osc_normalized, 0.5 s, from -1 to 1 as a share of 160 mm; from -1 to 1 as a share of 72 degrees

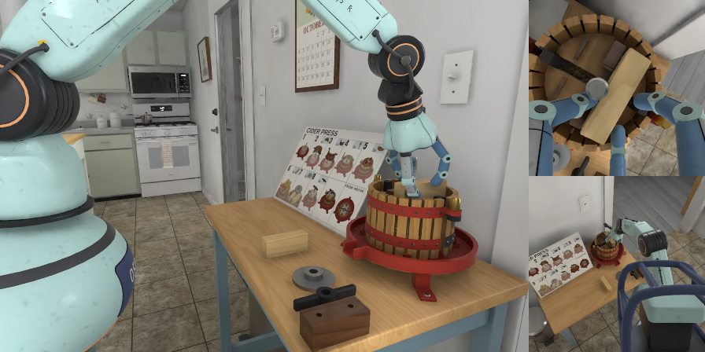R 653 -109 190, 38 5 -93, 2 -100 -5, 46, tips 0 -33 146, 25 16 146, -25 16 145. Base. Camera 149 -559 351, 35 91 -22, 93 -37 -2

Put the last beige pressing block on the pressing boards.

[0.000, 0.000, 0.093, 0.000, 0.000, 0.000, 0.34, 0.000, 0.000, 0.000, 0.006, -0.003, 0.002, 0.000, 0.000, 0.000, 0.000, 0.000, 0.000]
